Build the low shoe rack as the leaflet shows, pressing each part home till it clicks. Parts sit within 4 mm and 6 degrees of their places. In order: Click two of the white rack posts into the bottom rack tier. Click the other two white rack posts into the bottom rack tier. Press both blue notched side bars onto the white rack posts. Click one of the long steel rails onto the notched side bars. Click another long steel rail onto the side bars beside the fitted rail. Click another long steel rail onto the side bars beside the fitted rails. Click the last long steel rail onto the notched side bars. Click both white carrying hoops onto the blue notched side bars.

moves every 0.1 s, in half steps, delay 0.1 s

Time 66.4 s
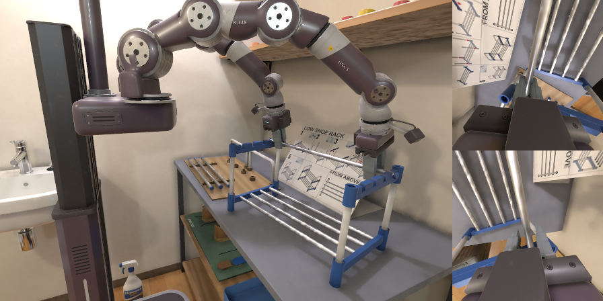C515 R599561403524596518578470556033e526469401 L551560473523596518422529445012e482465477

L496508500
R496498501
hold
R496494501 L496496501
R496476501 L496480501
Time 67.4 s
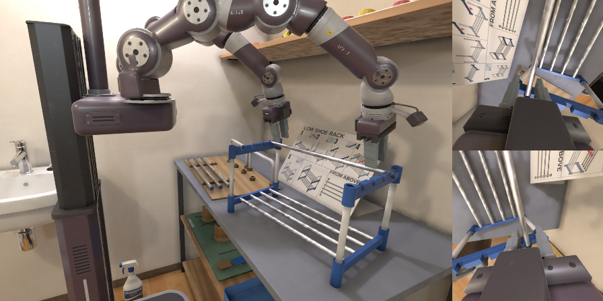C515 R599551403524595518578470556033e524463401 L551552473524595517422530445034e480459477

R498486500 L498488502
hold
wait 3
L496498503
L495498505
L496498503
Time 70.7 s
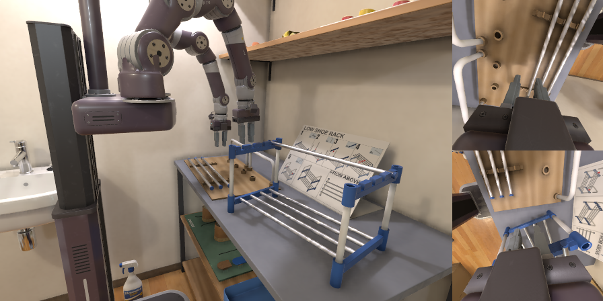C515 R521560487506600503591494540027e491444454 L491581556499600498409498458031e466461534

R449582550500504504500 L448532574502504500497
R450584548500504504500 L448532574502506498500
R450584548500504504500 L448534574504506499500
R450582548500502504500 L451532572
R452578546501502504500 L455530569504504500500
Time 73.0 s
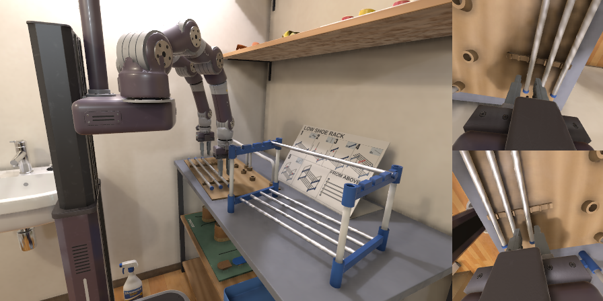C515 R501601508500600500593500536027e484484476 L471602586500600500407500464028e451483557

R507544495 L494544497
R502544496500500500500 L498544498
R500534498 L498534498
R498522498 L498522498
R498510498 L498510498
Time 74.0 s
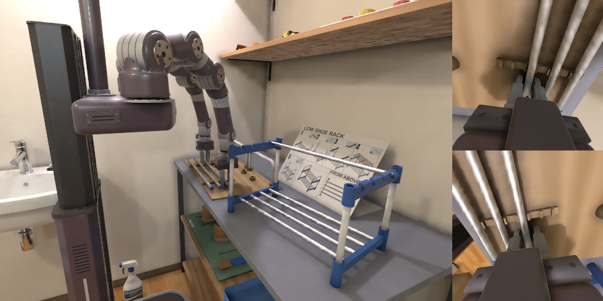C515 R503613508500600500593500536012e485496476 L470614586499600500407499464012e452495557

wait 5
L496498498
hold
hold
hold
R500466496 L499466496
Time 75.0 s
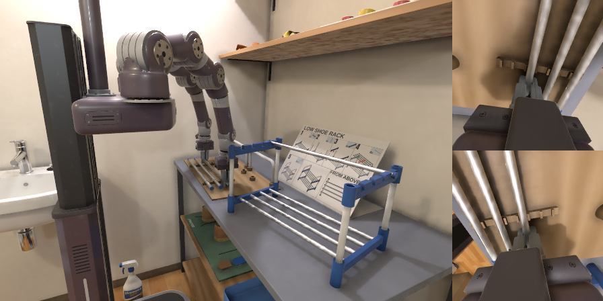C515 R502613508500600500593500536011e485496476 L470614586499600500407500464012e452495557

R501434494 L501434494
R510412485500500500500 L506412483500500498500
R517406474e507452491 L512404469e503412474
R524400467500500500500 L519398462500500500500
R527396463500500498500 L521396458500500500500
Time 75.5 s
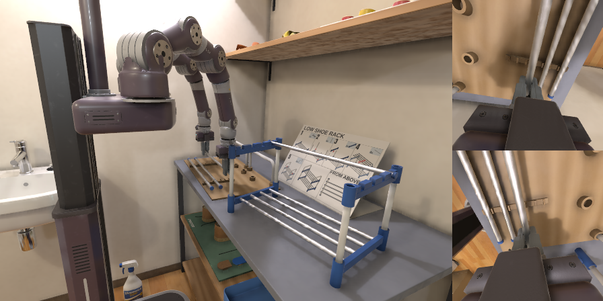C515 R504597505500600500593500537011e486480473 L471598584501600501407501463012e452478554

R527396465500498498500 L520398456
R526396467500498498500 L521398458498500500500
R527398465 L522400456498500498500
R529400463500498498500 L524400453500498498500
R536406454502498498500 L529406443
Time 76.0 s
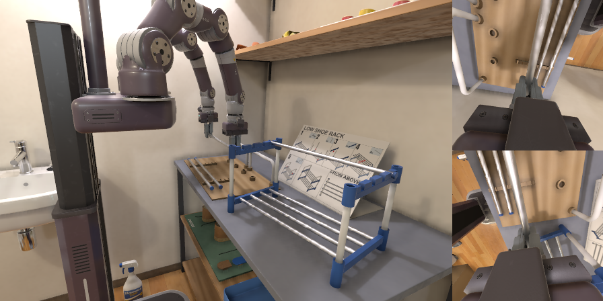C515 R512571496502600501592498539011e487456463 L477570574502600502408503461012e452454543

R543414445502498498500 L537416432498498498500
R552432436502496496500 L542434421498498498500
R562450427502496496500 L549452411499496496500
R566468422502496496500 L554472404499496496500
R569482418503496494500 L557486400499498496500
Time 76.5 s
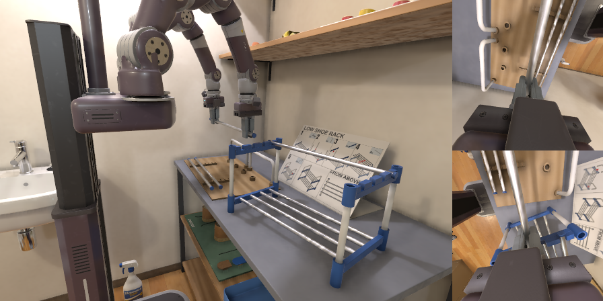C515 R524551479504600503590495542011e490440448 L487551557504600504410505458012e452438527

R569492418503496494500 L557494398500496496500
R567496416503496494500 L557498396499496496500
R567498416501496494500 L557498396499498494500
R567498418501496494500 L557498396499498494500
R567498418503496494500 L559498397499498494500
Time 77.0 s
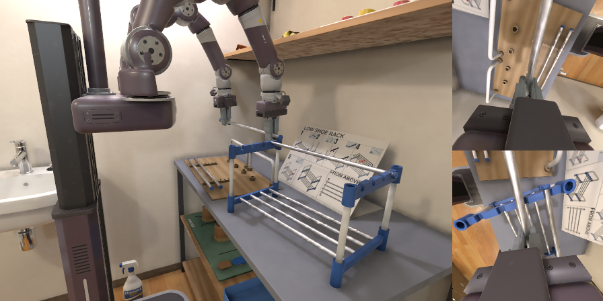C515 R543549456507600505588491547011e498438434 L501549532507600507412509453012e458436513

R567498418503498494500 L559498397499498494500
R567498418501498494500 L559498397497498494500
R567498418501496494500 L559498397497498494500
R565500417502498496500 L559496399499498494500
R565500417502498496500 L559498399499498494500
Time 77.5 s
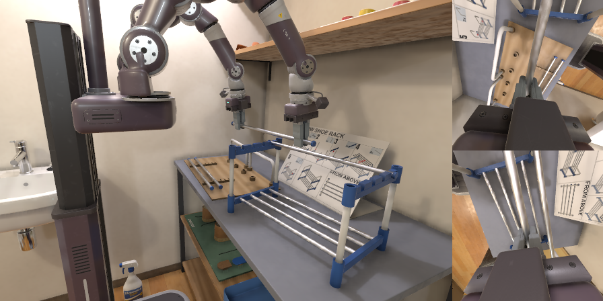C515 R561549433511599508584487552011e507442420 L516549507510599509415513448012e465439498

R567500418501498494500 L559498399497498494500
R565500417501498494500 L557498398497498494500
R565500417501498494500 L557496398499500492500
R564500419501498494500 L557496402499500492500
R557502429501498494500 L549498411497500494500
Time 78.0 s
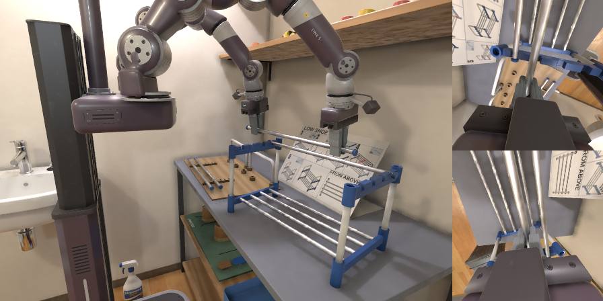C515 R579549410514599510581483556011e516450407 L531549481513598512419517444012e472446484

R546506441500498496500 L541504427497500494500
R527514465500500496500 L526514453
R510522487 L511522477
R500516500 L503514492
hold
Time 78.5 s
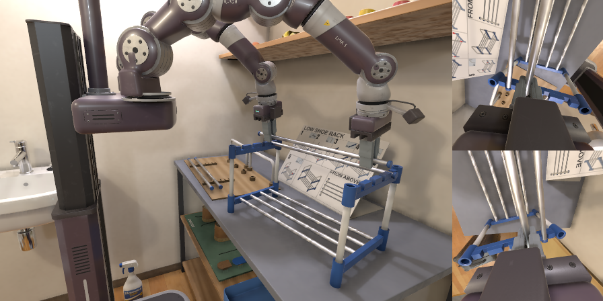C515 R590552396516598512579480558011e521460399 L540553466515598513421520442012e477455475

hold
hold
hold
hold
hold
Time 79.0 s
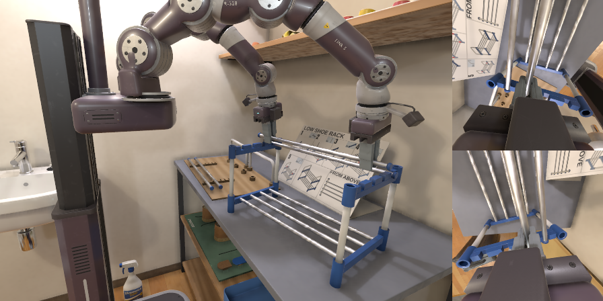C515 R590553396516598512579480558011e522461399 L540553466515598513421520442012e477455475

R492502501 L500502498
R488508499 L502508498
R488514499 L502514498
R492520501 L502518498
R494522503 L502520498
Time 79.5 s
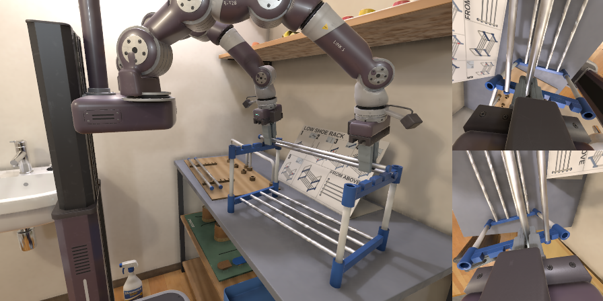C515 R589555396517598511580480557011e521461399 L540555466516598512420520443012e477456475

R494522503 L502520498
R494518503 L500516498
R494514503 L500514498
R494508503
hold
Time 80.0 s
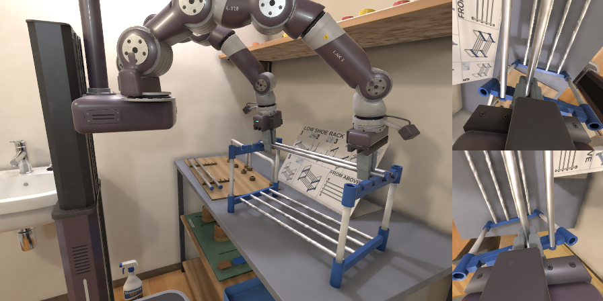C515 R589560395517598511580480557011e522464399 L540561466516598512420520443012e479460475

hold
L500498498
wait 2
R494500503500500502510 L500498498500500500510
R494500503500500502505 L500498498500500500505
hold
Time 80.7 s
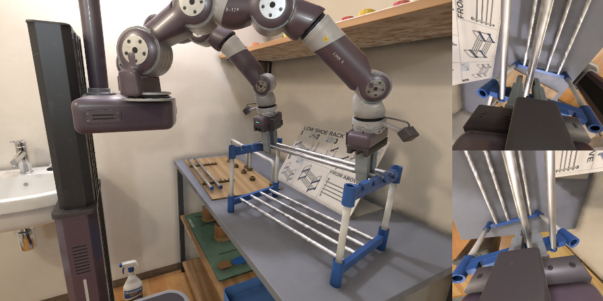C515 R589561396516598511580480557021e523465399 L540561466516598512420520443021e479460475

R496496501
R496496501500500500484 L498498502500500498484
hold
R496500501
R496506500 L498504502498500500500
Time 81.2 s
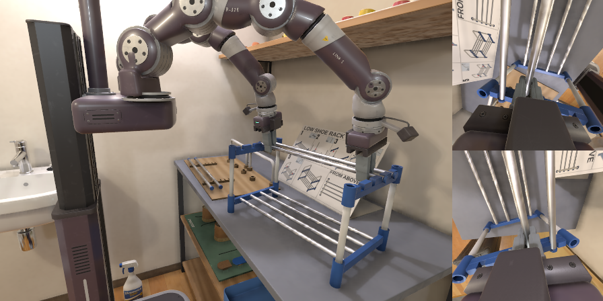C515 R589561396516598511580480557011e523465399 L540561466516598512420520443012e479461474

R496512500 L498512502
R496520500 L498518502
R496524501 L498522502
R496526501 L498524502
R496524501 L498522502
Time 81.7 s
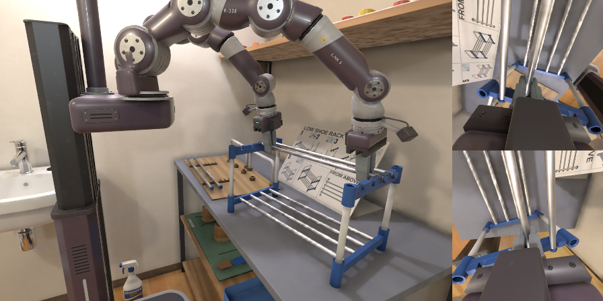C515 R589561396517598511580479557011e523466399 L540561466517598512420521443012e480462474

R496520501 L498518502
R496512501 L498512502
R496506501 L498506502
R496502501502498502522 L498502502
hold
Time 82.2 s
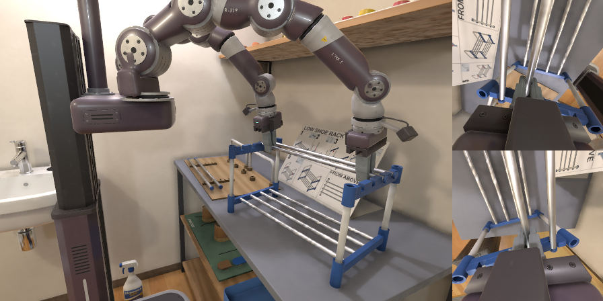C515 R589561396517598511580480557012e523465399 L541561466517598511420520443012e479461475

R498498502500500500500
hold
L498500502
L498492502
L498484502
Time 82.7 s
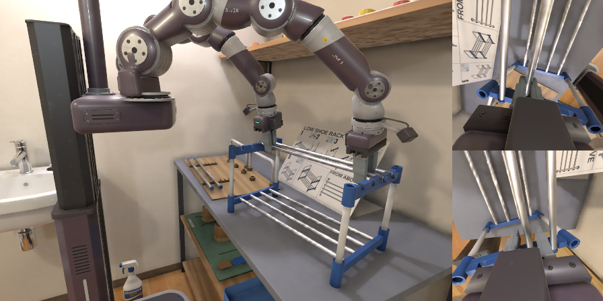C515 R589561396516598511580480557033e523465399 L541561466516598511420520443012e479461475

L496484501
hold
hold
L498490502
hold
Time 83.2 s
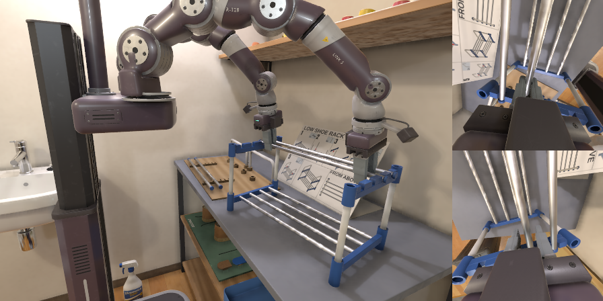C515 R589561396516598512580480557033e523465399 L540560466515598512420520443012e479460475

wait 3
L496496500
R494498501
R494496503
R494496503 L498496500498500498500
hold
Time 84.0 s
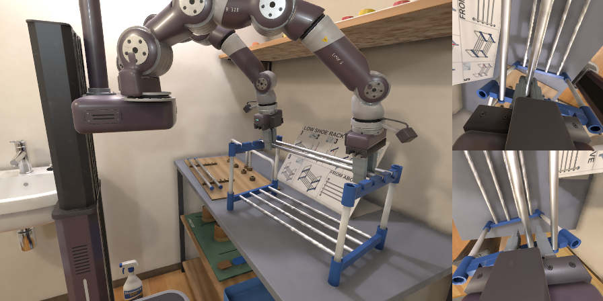C515 R589561396516598512580480557033e522465399 L540559466515598512420520443012e479459475

hold
L498502500
L498514500500500498522
hold
hold
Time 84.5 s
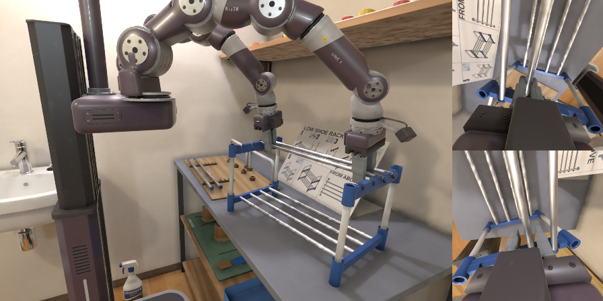C515 R588561396516598511580480557033e522464399 L541561466516598512420520443017e479460475

hold
R498494502 L496496503
R498476502 L496480503
R496458501 L496460501
R496452501 L496452500
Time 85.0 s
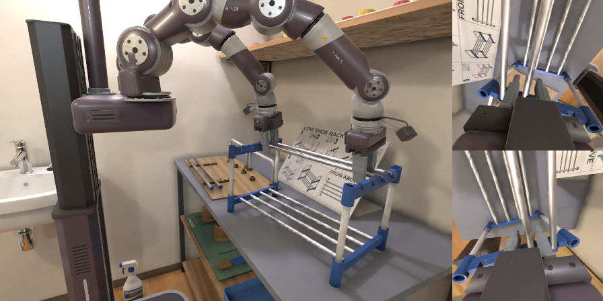C515 R589559396516598512580480557033e522463399 L541560466516598512420520443034e479460475

R496454501 L496454500
R498462500 L496466501
R498476500 L498476502
R498488502 L498488502
hold
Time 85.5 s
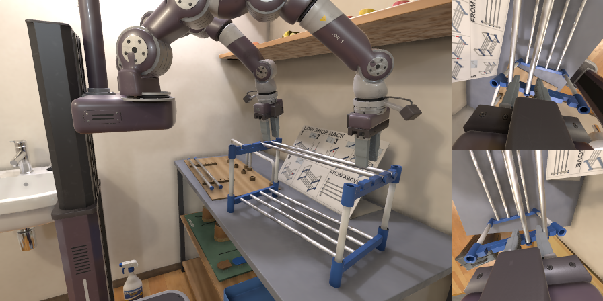C515 R588549396516598511580480557033e520457399 L540550466516598512420520443034e476453475

hold
hold
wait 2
L496498503
L495498505
hold
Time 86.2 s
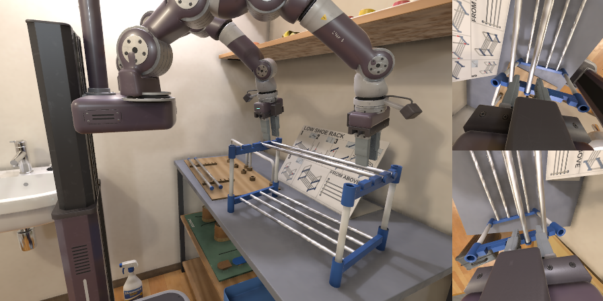C515 R588549396516598511580480557033e520457399 L540550466516598512420520443034e476453475

hold
hold
R475494523500502502500 L481494524498502502500
R452492548498504504500 L466488548498502504497
R435488570498504504500 L451486570498504504500
R424488579497504506497 L441490581497504506500
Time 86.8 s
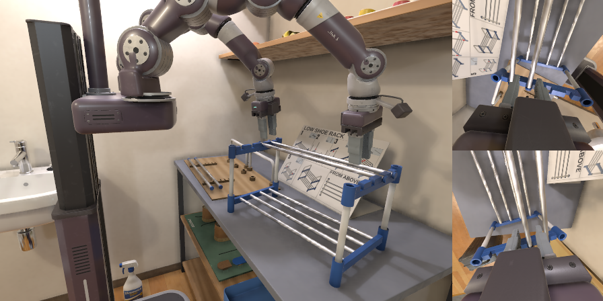C515 R584549401515598511581482556033e518453402 L537549471515598511419519444031e474449479

R421490581497504506500 L439498583497504506500
R423490581497506506500 L441506581499506506500
R423492581497506508500 L444516580499506506500
R423492581497506508500 L443524582499504506500
R421490581497504508500 L443530582497504506500
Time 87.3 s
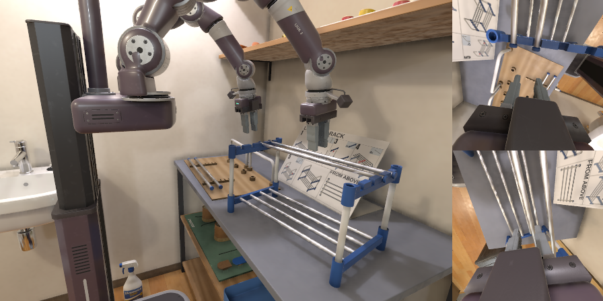C515 R565547422511599507584487552030e508441415 L523549492511599508416514447031e468441491

R421490583497504508497 L446534578497504506500
R421490583497506508497 L444536578499504506500
R423490583499506508500 L446538578499504506500
R421492581499506508500 L446538576499506506500
R421496581497506508500 L446538576499506506500
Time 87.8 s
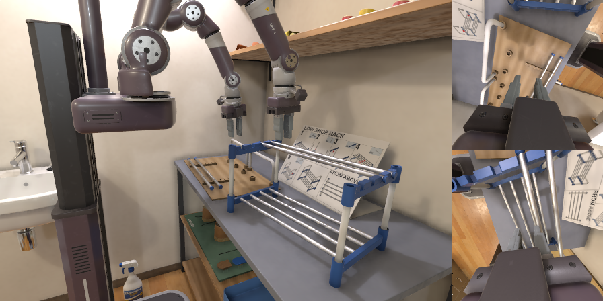C515 R545545445506600503587493548027e498435427 L508559513506600504413508451031e467443504

R421498581497504508500 L446538576500504504500
R423500581499504506500 L446540576500504504500
R423512581499506506500 L446538576499504506500
R426526577499506508500 L448538576499504506500
R433546572499504508500 L448538576499504506500
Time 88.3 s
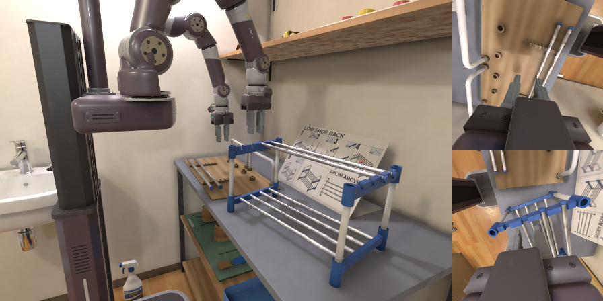C515 R525545466501600500590499544027e489434440 L494570534502600502411502454031e466449520

R439562565499504506500 L448538576500504504500
R446574560500504504500 L448538576500506504500
R449580554500504504500 L448538576499506506500
R449582552500504504500 L446538574499504506500
R449582552500504504500 L446538576499504506497
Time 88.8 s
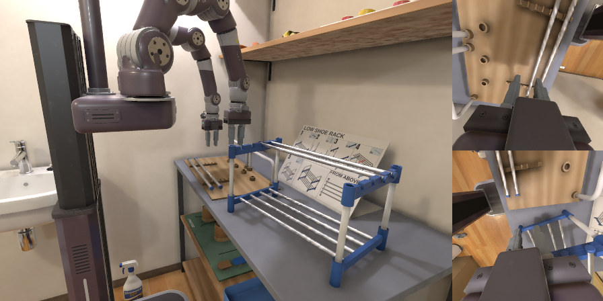C515 R510562484496600498591504540027e487447456 L480580554497600499409497459031e461458537

R449584550500504504500 L446538576499504506500
R449584550501504504500 L448536574499504506500
R451582550501504504500 L451536572499504506500
R456578549501504504500 L453536569501506504500
R463572540500502504500 L463536556501504504500
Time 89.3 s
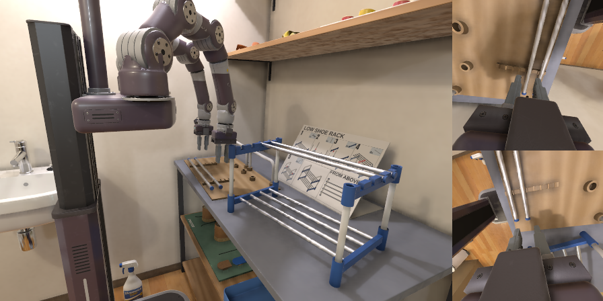C515 R497585498493600496593508537027e483467470 L466591574493600496408492462028e453470552

R472562529 L473536537
R484548514 L487532521
R496534503 L495526505
R500520498 L500512498
R500506498502502500500 L500502496500502500500
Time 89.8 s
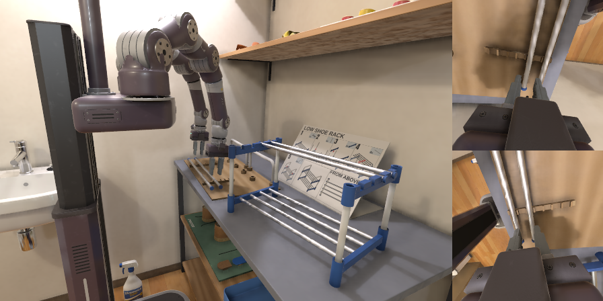C515 R491600505491599495593510536027e480483476 L460601583491600496407490464028e449481557

hold
L498498500
hold
hold
hold
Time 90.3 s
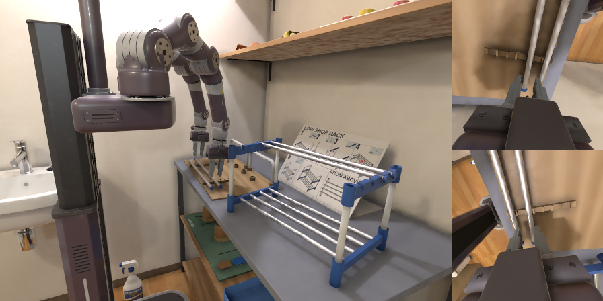C515 R491601505491600496593510535027e480483475 L460601583491600496407490465028e449482558

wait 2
R500498496 L500498496
R501500494 L503496494
hold
R500498496
hold
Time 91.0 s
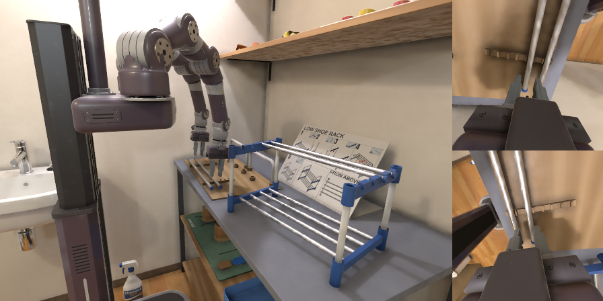C515 R491601504491600496593510535027e481484475 L461601583491600496407490465028e450481557

hold
R502518496 L495518495
R507538495500498500500 L491538493500498500500
R506546497 L493548493
R502542498 L496546498
R498534498 L498536498
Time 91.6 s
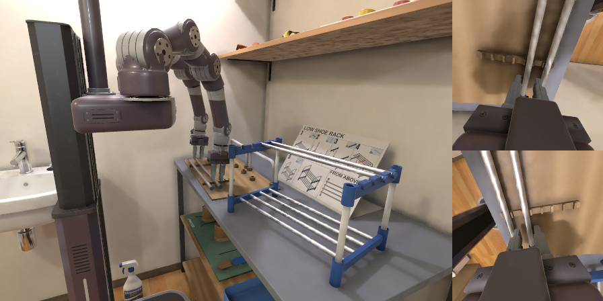C515 R492608504491599496593510536027e482490475 L460608582491599496407490464028e450488558

R498522498 L498522498
R498510498 L498508498
L499502496502500500500
hold
hold
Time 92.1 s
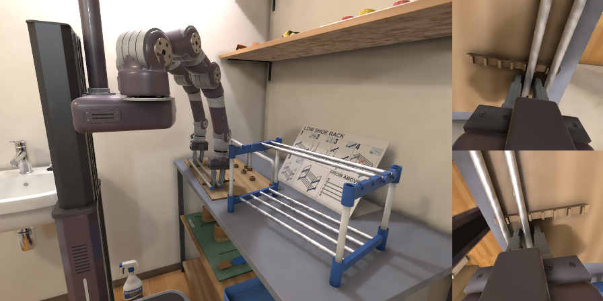C515 R492613504491600496593510536027e481496475 L460614582491599497407490464027e450493558

hold
R500500498500500500473 L500498498500500500473
hold
hold
hold
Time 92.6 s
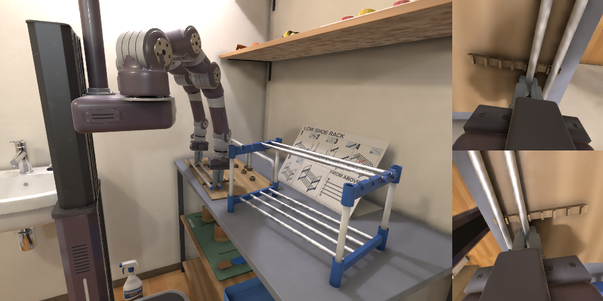C515 R492613504491600496593510536011e481496475 L460614582491599497407490464012e450493558

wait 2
R499468496 L499468496
R501436494 L501436494
R510412485 L506410483
R518402472502498500500 L514402469500498500500
R524396467 L519396462
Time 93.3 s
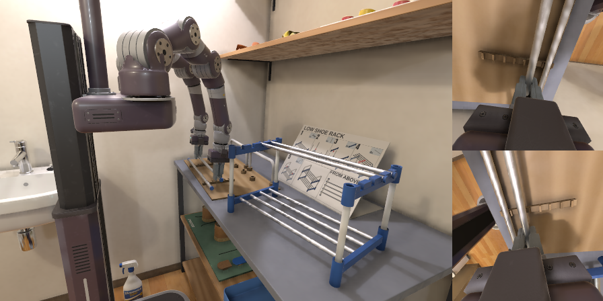C515 R493602503491600496593509536011e482484474 L460603581491600497407490463012e450482557

R527398465500498500500 L521396458500498498500
R527398465500498498500 L521398458
R525396465500498498500 L521398458498498500500
R527396463 L522398454498498500500
R529400461500496498500 L522400450500498498500
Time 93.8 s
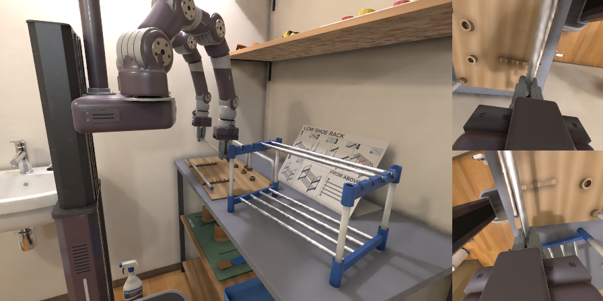C515 R500575494493600497592508538011e484458465 L466576572492600498408492462012e451456547

R536406454 L528406441500496498500
R543416445502496498500 L535416432500496498500
R553432432502496498500 L544434419500496498500
R562450425502496496500 L550452409498496498500e508464433
R566468420502494496500 L553472402499496496500e514478435
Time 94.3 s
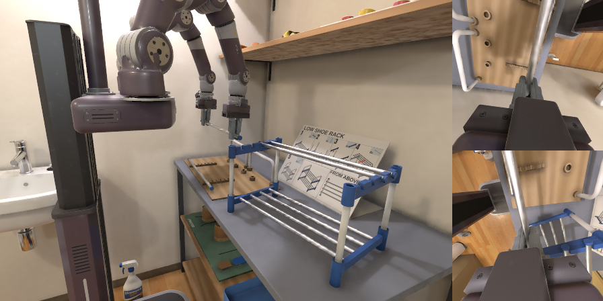C515 R510553479494600498591506541011e486440450 L474553557495600499409495459012e450437531

R567484418503494494500 L553486398499494496500e520488440
R567492416503494494500 L555494396499494496500e525494443
R567496416503496494500e518498472 L555498396499496496500e525500445
R567498416503496494500 L557500396499496494500
R567498416503496494500 L557500396499496494500
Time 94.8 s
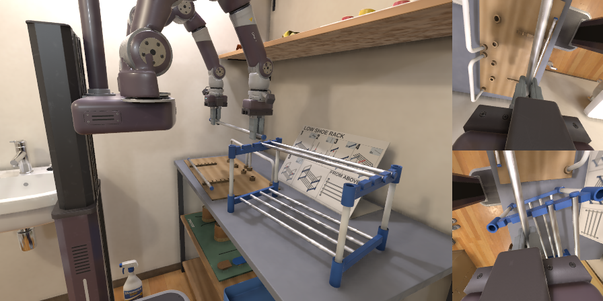C515 R528549456498600500589502546011e493436435 L488549532497600501411498454012e455433515

R567498416503496494500 L558498394499496494500
R567498416501496494500 L558498394499496494500
R565498415501496494500 L557498396499496494500
R565500415501496494500 L559496397497496494500
R565500415500496496500 L557496396497496494500
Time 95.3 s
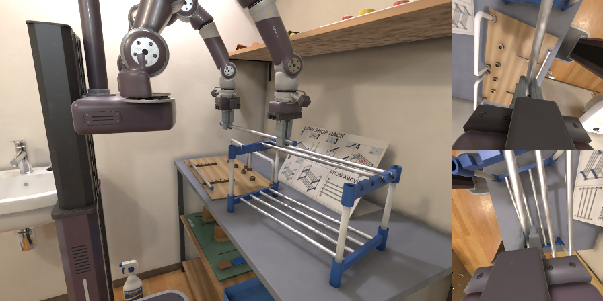C515 R547549433502600502586497551011e502438422 L503549506500600504414502449012e461435500

R565500415500496496500 L559496397497498492500
R565500415501496494500 L557498396497498492500
R565500415501496494500 L557496396497498492500
R565500415501496494500 L557496396497498494500
R563500417501496494500 L557496400499498494500
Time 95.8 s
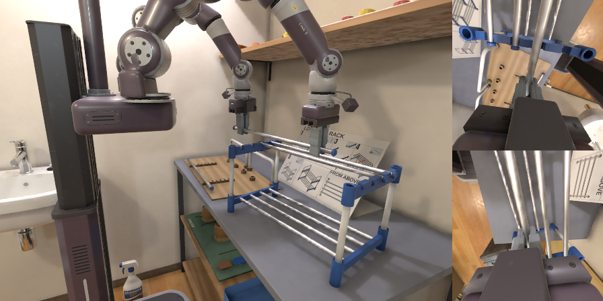C515 R565549409504600505583494556011e511444408 L517550480504600506417507444012e468441485

R556502426501498494500 L550500409499498494500
R546506439499498494500 L542504425497498494500
R527514465 L526512453
R508522487 L511518479
R500516500 L503512492
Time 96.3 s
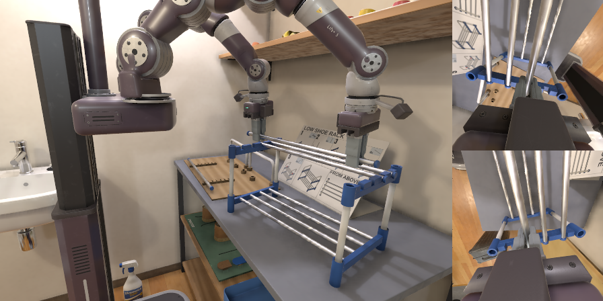C515 R579551391507600506580490559011e518453398 L529552461506600508420509441012e474450474

R498506504 L500502496497502496500
hold
hold
hold
L502496496
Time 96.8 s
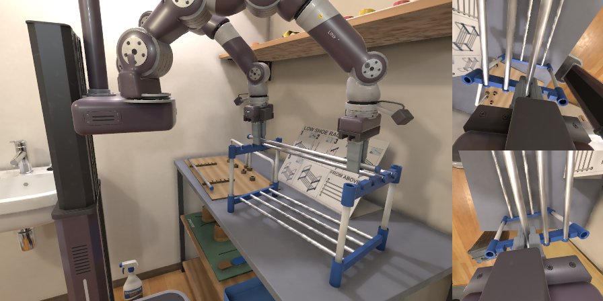C515 R579553391508600506580490559011e518455398 L529554460507600507420510441012e474451473

hold
hold
R490504497 L503500494
R487510490 L505506493
R489516493 L505510493
R492518499 L504514497
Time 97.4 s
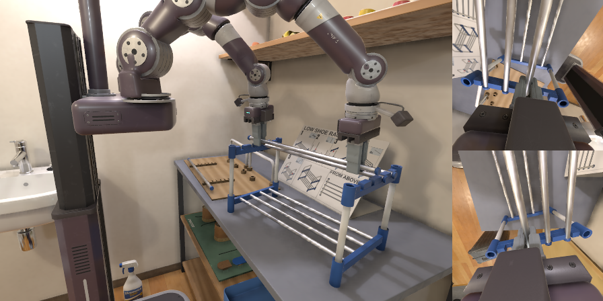C515 R578554389508599506581490558011e518455397 L529555460507600507419509442012e475452473

R496520503 L504518499
R496522503 L502518498
R494520503 L502516498
R494516503 L502512498
R494510503 L500506498
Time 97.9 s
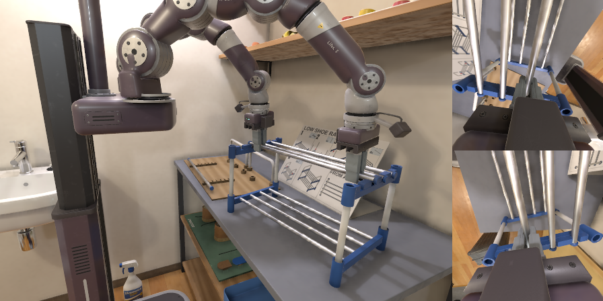C515 R578559389508599505581490558011e519459397 L530560459507600507419509442012e476456473

hold
hold
L502496498
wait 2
R494500501500498500510 L502496498498500498510
R494500503500498500505 L502496498498500498505
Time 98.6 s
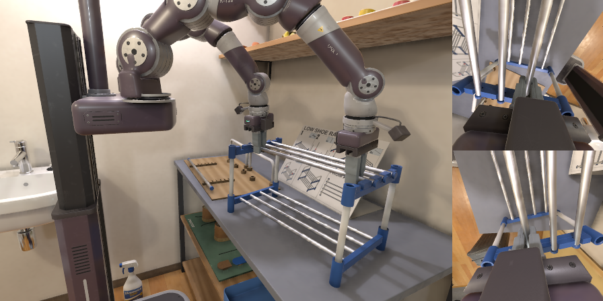C515 R578560389508599506581490558011e520460397 L530561459507600507419509442012e477457472

hold
hold
R498498500500500500484 L498500502500500500484
hold
hold
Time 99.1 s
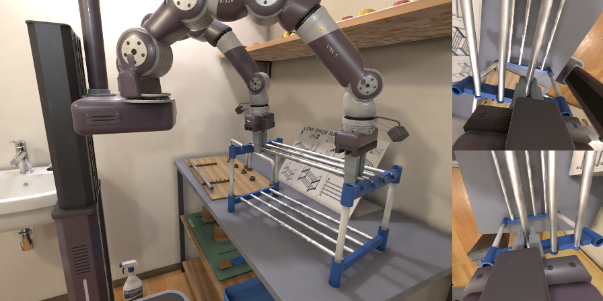C515 R578561389508600506581490558011e520460397 L530561459507600506419510442012e477457472

R496504500 L498504502
R496512500 L498512502
R496518500 L498516502
R496522500 L498522502
R496524500 L498522502500498500500
R496522500
